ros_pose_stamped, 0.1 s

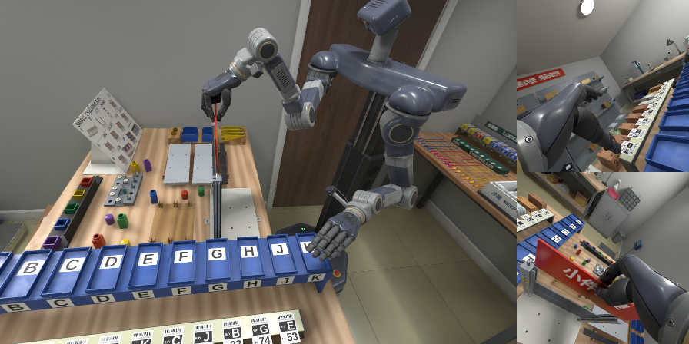R 614 -13 1271, 4 -1 -100, 96 -28 5, 0, tips 15 40 124, 22 53 126, 6 53 125, -10 41 57, -20 37 58. L 481 393 1071, 74 22 -63, -57 -26 -77, 96, tips 15 12 123, 21 -106 124, 4 -106 125, -13 -107 122, -28 -104 102. Base. Camera 832 649 1610, -40 -68 -61, -89 44 10
right_pose: {position: {x: 0.6141, y: -0.0128, z: 1.2709}, orientation: {x: 0.799, y: 0.601, z: 0.013, w: 0.019}}
right_gripper: {position: 0.0000}
right_thumb: {thumb_x: 0.0155, thumb_y: 0.0398, thumb_z: 0.1238}
right_index: {index_x: 0.0215, index_y: 0.0532, index_z: 0.1261}
right_middle: {middle_x: 0.0060, middle_y: 0.0528, middle_z: 0.1247}
right_ring: {ring_x: -0.0096, ring_y: 0.0405, ring_z: 0.0574}
right_little: {little_x: -0.0198, little_y: 0.0370, little_z: 0.0576}
left_pose: {position: {x: 0.4807, y: 0.3927, z: 1.0709}, orientation: {x: -0.747, y: 0.507, z: -0.272, w: 0.334}}
left_gripper: {position: 0.0960}
left_thumb: {thumb_x: 0.0151, thumb_y: 0.0120, thumb_z: 0.1231}
left_index: {index_x: 0.0211, index_y: -0.1057, index_z: 0.1242}
left_middle: {middle_x: 0.0040, middle_y: -0.1062, middle_z: 0.1253}
left_ring: {ring_x: -0.0125, ring_y: -0.1069, ring_z: 0.1215}
left_little: {little_x: -0.0281, little_y: -0.1044, little_z: 0.1022}
base: {forward: 0.0000, left: 0.0000, turn_left: 0.000}

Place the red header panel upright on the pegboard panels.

right_pose: {position: {x: 0.6138, y: -0.0125, z: 1.2605}, orientation: {x: 0.798, y: 0.602, z: 0.013, w: 0.018}}
right_gripper: {position: 0.0004}
right_thumb: {thumb_x: 0.0182, thumb_y: 0.0663, thumb_z: 0.1114}
right_index: {index_x: 0.0206, index_y: 0.0413, index_z: 0.1214}
right_middle: {middle_x: 0.0052, middle_y: 0.0417, middle_z: 0.1185}
right_ring: {ring_x: -0.0099, ring_y: 0.0402, ring_z: 0.0570}
right_little: {little_x: -0.0191, little_y: 0.0373, little_z: 0.0580}
left_pose: {position: {x: 0.4807, y: 0.3925, z: 1.0709}, orientation: {x: -0.747, y: 0.507, z: -0.272, w: 0.334}}
